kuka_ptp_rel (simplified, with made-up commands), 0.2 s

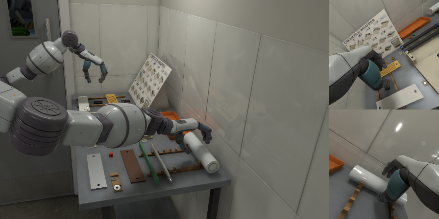R joints 81 31 -85 70 -1 -38 86, 983 -160 872, 49 0 -87, 87 1 49, 68, tips 22 14 153, 34 103 154, 9 103 154. L joints 27 33 16 114 35 -92 1, 624 473 970, 0 0 -100, -100 -1 0, 41, tips 21 -28 153, 33 -89 154, 9 -89 154. Torso joints 516. Base. Camera 523 -1140 1476, 28 88 -39, 96 -28 5

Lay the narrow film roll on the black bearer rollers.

R: PTP_REL {A1 -0.89, A2 -1.53, A3 0.56, A4 -3.24, A5 -1.52, A6 1.79, A7 0.68}
R: GRIP(68.3)
